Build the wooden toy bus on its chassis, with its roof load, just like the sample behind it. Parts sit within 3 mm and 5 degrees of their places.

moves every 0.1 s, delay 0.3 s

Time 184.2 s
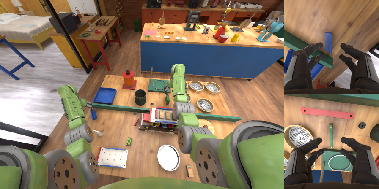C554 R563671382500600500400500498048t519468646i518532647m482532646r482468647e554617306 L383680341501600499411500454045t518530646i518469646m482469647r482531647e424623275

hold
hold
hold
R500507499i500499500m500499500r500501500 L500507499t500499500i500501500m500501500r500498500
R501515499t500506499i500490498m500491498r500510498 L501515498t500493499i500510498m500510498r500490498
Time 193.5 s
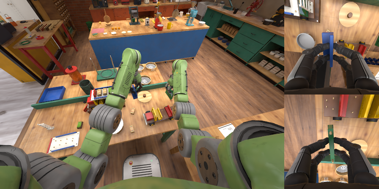C554 R560661380499600500406499467005t519489645i518510646m482512645r482490645e552615305 L485630356500600500594500533002t519508645i518490646m482491646r482509645e462590285

B491489494
B496496497
hold
hold
hold
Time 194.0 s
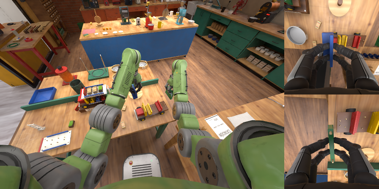C553 R560661381499600500406499466005t519489645i518510646m482512645r482490645e551615306 L485630356500600500594500533002t519508645i518490646m482491646r482509645e462590286

hold
hold
hold
hold
hold
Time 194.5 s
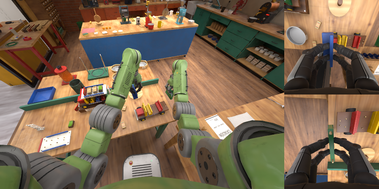C554 R561661380500600500406500467005t519489645i518510646m482512645r482490645e554615304 L486631355500600500594500533002t519508645i518490646m482491646r482509645e464590284

hold
R492503492 L504508500
R486508484500501500500 L511518502
R480513476500502501500 L518528503
R476516471499503501500 L522534505
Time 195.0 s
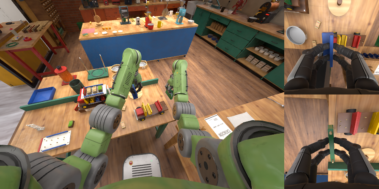C554 R561661380500600500406500467005t519489645i518510646m482512645r482490645e553615305 L486631356500600500594500533002t519508645i518490646m482491646r482509645e463590284

R475519470499503501500 L524537506
R476519473499502501500 L522535506
R484519483 L517528505501501499500
R493517493 L512519503
R498509498 L506509501
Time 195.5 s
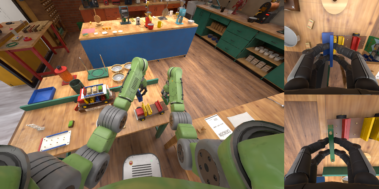C554 R550669368499600500405499470005t519489645i518510646m482512645r482490645e548624293 L496646359500600499594501533002t519508645i518490646m482491646r482509645e468599288

hold
hold
Ri499459470m499461474r499537476
R499499498
Ri499459469m499461473r499537476 Li500540471
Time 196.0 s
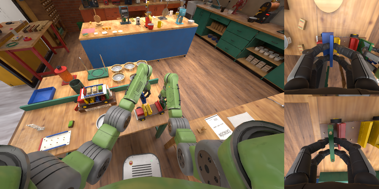C554 R546676364498600499404498471005t519489645i518510646m482512645r482490645e547629288 L502656360500600500595500532002t519508645i518490646m482491646r482509645e471603290

hold
R499499499
hold
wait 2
R499500498
R500501497
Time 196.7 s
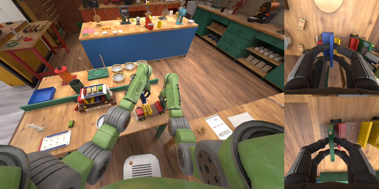C554 R546676364498600499404498471005t519489645i518510646m482512645r482490645e547629288 L502655360500600500595500532002t519508645i518490646m482491646r482509645e471603290

R500503497
R500504498
R499504499
R499504499
R499504499
R499503499
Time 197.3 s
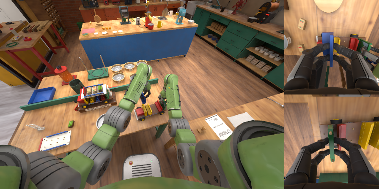C554 R547678363498600499404498471005t519489645i518510646m482512645r482490645e547630288 L502655361500600500595500532002t519508645i518490646m482491646r482509645e471603290

R499501499
R499500498t501527484i499459469m499461473r499537476
Ri499459469m499461473r499537476
Ri499459469m499461473r499537476
Rt500523487i499464476m499466479r499533481
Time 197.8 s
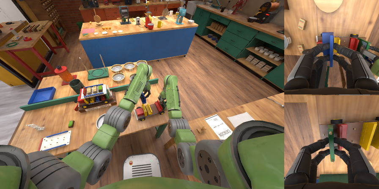C554 R547680363498600499404498471005t519489645i518510646m482512645r482490645e547630288 L502655361500600500595500532002t519508645i518490646m482491646r482509645e471603290

Rt500510496i499483492m499484493r499515494
Rt500499500i500500501m500500501r500501500
Rt500499500i500501500m500501500r500499500
Rt500499499i500501499m500501499r500499499
Rt500499499i500501499m500501499r500499499
Rt500497499i500503499m500503499r500497499
Rt500497500i500504500m500504500r500497500
Rt500498500i500503500m500502500
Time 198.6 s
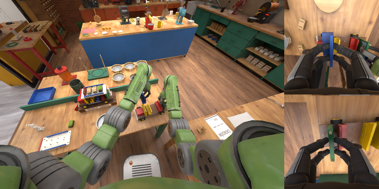C554 R547680363498600499404498471011t519486646i518513646m482514646r482488646e547630288 L502655361500600500595500532002t519508645i518490646m482491646r482509645e471603290

Rt500499501i500504501m500501501r500497501
Rt500499501m500501501r500497501
Rt500499501r500497501
Rt499499501i500501500m500501500 Li500540470r500463475
Rm500501500
Rt500499500r500499500
hold
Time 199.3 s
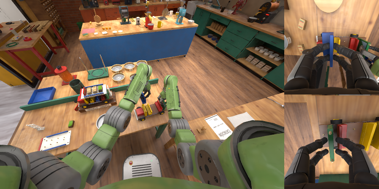C554 R547680363498600499404498471020t519482646i518518647m482518646r482482647e547630288 L502655361500600500595500532002t519508645i518490646m482491646r482509645e471603290

R500492499
R500483499
R501474499
R502469500t500498500i500502500m500502500r500498500
R513474506500499499500t500496500i500504500m500504500r500496500 L506502497
R526485513500498499500t500498500i500502500m500502500r500498500 L516504496500500501500
R535499517500497499500t500495500i500506500m500506500r500494500 L527507495
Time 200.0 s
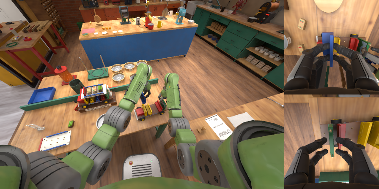C554 R547674363498600499404498471022t519481646i518519647m482519646r482481647e547628288 L502655361500600500595500532002t519508645i518490645m482491646r482509645e471603290

R539508519501497499500t500499500i500502500m500502500r500498500 L536510494500500501500
R539512520501497499500t500494500i500507500m500507500r500493500 L539514493500500501500
R538513519501497499500t500498500i500502500m500502500r500498500 L539517492500500501500
R528518514501497499500t500494500i500507500m500507500r500494500 L531521493
R516524507t500499500i500502500m500502500r500499500 L520525495500500500500
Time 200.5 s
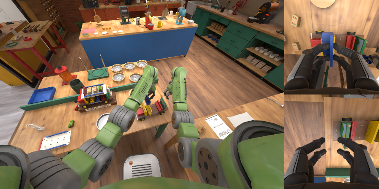C554 R561669371499600499406499467032t519476647i518524647m482524646r482476647e553623296 L513659359499600500595501532002t519508645i518490645m482491646r482509645e478603291

R506524502t500494500i500506500m500506500r500494500 L509526496
R501519500t500498500i500501500m500501500r500498500 L503526497
R499511499t500494500i500506500m500506500r500493500 L500525498
Rt500499500i500502500m500502500r500498500 L499524498
R499499498t500494500i500507500m500507500r500494500 L499521499
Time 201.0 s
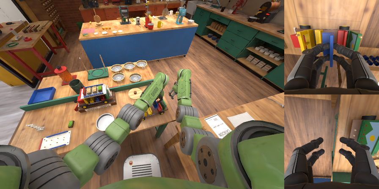C554 R574680378500600499407500463044t519470647i518530647m482530647r482471647e558621302 L527672356497600499595504532002t519508645i518490645m482491646r482509645e485604292

Rt500492500i500509500m500509500r500492500 L499518499
L498510498
L498503498
hold
hold
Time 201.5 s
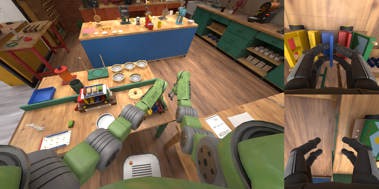C554 R574683378500600500407500463059t519462647i518538647m482538647r482463647e558622302 L528684356497600499595503532002t519508645i518490645m482491646r482509645e487607294

hold
hold
hold
L498498498
R499498499
hold
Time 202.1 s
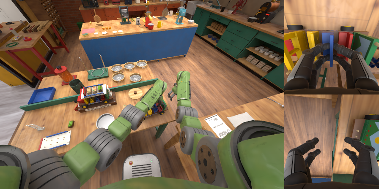C554 R574683378500600500407500463068t519459647i518542647m482542647r482459647e558622302 L528686356497600499595503532002t519508645i518490645m482491646r482509645e487608294

hold
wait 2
L499500498500501500500
L499502498
L498504498501501500500
L498504498
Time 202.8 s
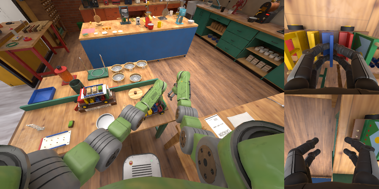C554 R574683378500600500407500463068t519459647i518542647m482542647r482459647e558622302 L528685356497600499595503532002t519508645i518490645m482491646r482509645e487608293

L499504497
L499504498
L498504498
L498503499
L498502498
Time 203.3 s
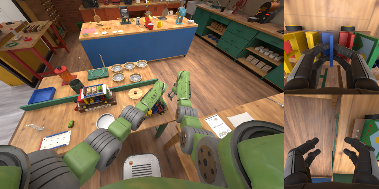C554 R574683378500600500407500463068t519459647i518542647m482542647r482459647e558622302 L528688356497600500595503531002t519508645i518490645m482491646r482509645e487609293

hold
L499499498
hold
Lt500476486i500537475m500536475r500466479
Lt500489495i500519491m500518491r500483493
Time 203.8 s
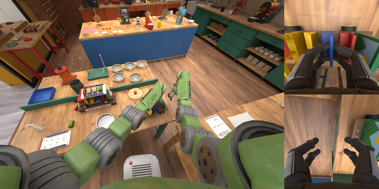C554 R574683378500600500407500463068t519459647i518542647m482542647r482459647e558622302 L527690356497600500595503531002t519508645i518490645m482491646r482509645e487609293

Lt500501500i500501500m500500501r500499500
Li500499500m500499500r500501500
Lt500501499i500499499m500499499r500501499
Lt500501499i500499499m500499499r500501499
Lt500503500i500497500m500497500r500503500
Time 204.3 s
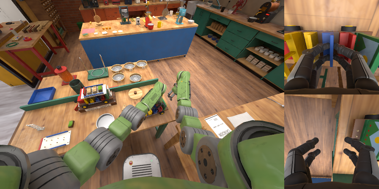C554 R574683378500600500407500463068t519459647i518542647m482542647r482459647e558622302 L528690356497600500595503531004t519510646i518490646m482490646r482510646e487609294

Lt500505500i500495500m500494500r500505500
Lt500504501i500495501r500505501
Lt500503501i500497501
Lm500499501
hold
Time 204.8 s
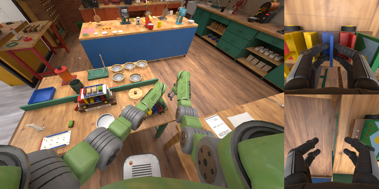C554 R574683378500600500407500463068t519459647i518542647m482542647r482459647e558622302 L528690356497600500595503531013t519514645i518486646m482486646r482514646e487608294

hold
L498488498
L499476498
L499466498
R499497498 L498460498
R499490498 L496458498499499500500
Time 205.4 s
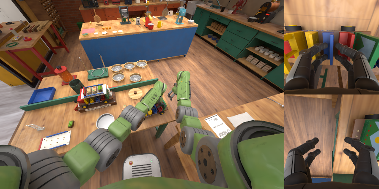C554 R574683378500600500407500463068t519459647i518542647m482542647r482459647e558622302 L528686356497600500595503531019t519517646i518482647m482483647r482517647e487609293

R496483498501500500500 L491459496499498500500
R486479498502500500500 L479465492500496500500
R475477497503500500500 L466473487500493500500t500503500i500497500m500497500r500503500
R465475496504500500500 L455486484499490500500t500504500m500496500r500504500
R461475496504500500500 L449498482499489500500t500502500m500498500r500502500
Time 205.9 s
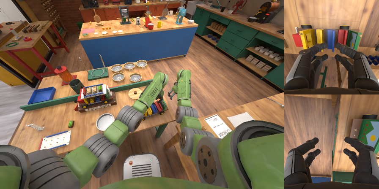C554 R573678378500600501407500463068t519459647i518542647m482542647r482459647e558621301 L525666355498600500594502533019t519517646i518483647m482483647r482517647e484605291

R461476496504500500500 L447506481500489501500t500505500i500495500m500495500r500505500
R461477496504500501500 L447508481500489501500t500503500i500497500m500497500r500503500
R460479494504500501500 L447508481499488501500t500507500i500493500m500493500r500507500
R460481492503500501500 L447508482499488501500t500502500i500498500m500498500r500502500
R459483491502499501500 L447508482499489501500t500506500i500493500m500493500r500507500e476507476
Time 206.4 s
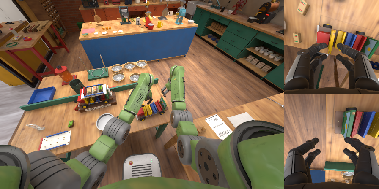C554 R555665377500600509407503464068t519459647i518542647m482542647r482459647e551623297 L501662347499600501587501550028t519522646i518478647m482478647r482522647e470613280

R458486490502499501500 L446508481499489500500t500502500i500497500m500497500r500503500e478505476
R457490487502500501500 L446508481500488500500t500507500i500493500m500493500r500507500
R457493485501500502500 L447508481500488501500t500502500i500498500m500498500r500502500
R457495484 L448508481500489501500t500506500i500493500m500493500r500507500
R459497483499500502500 L448508482499489501500t500502500i500498500m500498500r500503500
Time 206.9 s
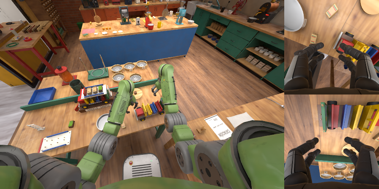C554 R532657373499599514407504463068t519459647i518542647m482542647r482459647e542624293 L473667338500600500574500567042t519529647i518471647m482471647r482529647e456619265

R459499483 L448508482499488501500t500507500i500493500m500493500r500507500
R459500483500500502500 L448507482500488501500t500502500i500498500m500498500r500502500
R459500482500500502500 L448507481500489501500t500507500i500493500m500493500r500507500
R459500481499499502500 L448507481500489501500t500502500i500497500m500497500r500502500
R459500481499499502500 L448508481500489500500t500507500i500493500m500493500r500507500
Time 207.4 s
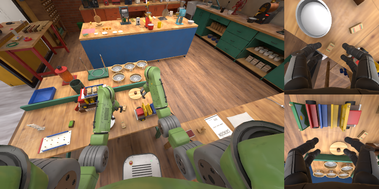C554 R507656364496599514407502463068t519459647i518542647m482542647r482459647e532626288 L442671327500600500556500583057t519537647i518464647m482464647r482536647e447623252

R460501481499500502500 L449508482500489500500t500502500i500497500m500497500r500503500
R461504479 L449507482499488501500t500507500i500493500m500493500r500507500
R463507477498500501500 L449507482499488501500t500502500i500497500m500497500r500503500
R466511475498500500500 L449507482500489501500t500507500i500493500m500493500r500507500
R469515473498500500500 L449507482500489501500t500503500i500497500m500497500r500503500
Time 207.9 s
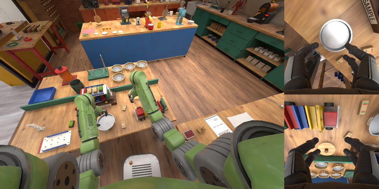C553 R487657355494599513407499463068t519459647i518542647m482542647r482459647e526626286 L417675319501600500539500592069t519543647i518458647m482458647r482542647e445624248

R472518471497500499500 L449507481500489501500t500507500i500492500m500492500r500508500
R476521470496499499500 L449506482500489501500t500502500i500497500m500497500r500503500
R480524469497499499500 L450506482500488501500t500507500i500493500m500493500r500507500
R482526468497500498500 L450506482500488501500t500502500i500498499m500498499r500502499
R483526469496500498500 L449506482500489501500t500507499i500493499m500493499r500507499
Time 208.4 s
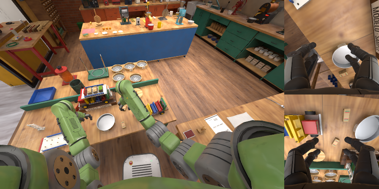C554 R469665341495600509407499463068t519459647i518542647m482542647r482459647e519629280 L389679309501600500519500598086t519551647i518449647m482449647r482551647e438625250

R484526469496500498500 L449506482499489501500t500501500i500498500m500498500r500502500
R487525474497500498500 L449506482500489501500t500506500i500493500m500493500r500507500
R490523479498500499500 L449506482500489501500t500501500i500499500m500499500r500501500
R495519488498500500500 L449506482500489501500t500505500i500495500m500495500r500505500
R499515495 L450506483500489501500t500501500i500499500m500499500r500501500
